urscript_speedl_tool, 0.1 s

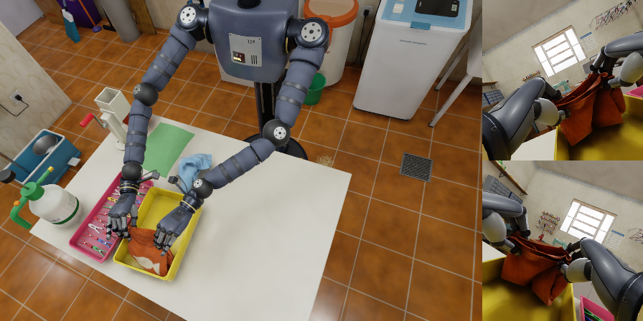R -471 873 289, 12 65 -75, -13 -74 -66, 0, tips 23 55 116, 20 72 125, 4 44 124, -12 53 122, -28 103 103. L -373 872 256, -52 65 -55, 26 74 62, 3, tips 15 -34 125, 22 -51 126, 3 -51 126, -13 -48 122, -28 -88 110. Base. Camera 1879, -10 84 53, 99 12 0

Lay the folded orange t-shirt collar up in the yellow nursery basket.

speedl(in_tool([0.013, -0.077, -0.033, 0.11, 0.04, -0.05]), a=5) # right
rq_move(255) # right
set_thumb([0.000, 0.000, 0.000]) # right
set_index([0.000, 0.000, 0.000]) # right
set_middle([0.000, 0.000, 0.000]) # right
set_ring([0.000, 0.000, 0.000]) # right
set_little([0.000, 0.000, 0.000]) # right
speedl(in_tool([0.010, 0.080, -0.023, -0.08, 0.05, -0.09]), a=5) # left
rq_move(255) # left
set_thumb([0.000, 0.000, 0.000]) # left
set_index([0.000, 0.000, 0.000]) # left
set_middle([0.000, 0.000, 0.000]) # left
set_ring([0.000, 0.000, 0.000]) # left
set_little([0.000, 0.000, 0.000]) # left
set_base([0.000, 0.000, 0.00])
